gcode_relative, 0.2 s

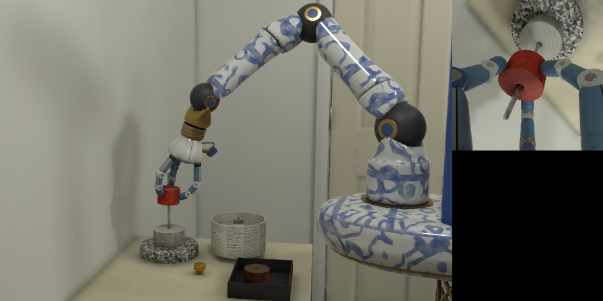R 602 53 169, 34 3 -94, -55 82 -17, 51, tips 0 -36 147, 23 13 146, -34 19 146. Base. Camera -10 1356 489, 33 -93 -15, -94 -34 0

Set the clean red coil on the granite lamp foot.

G91 G1 X0.3 Y0.7 Z-20.2 A0.1 B-2.9 C0.1 S36.8
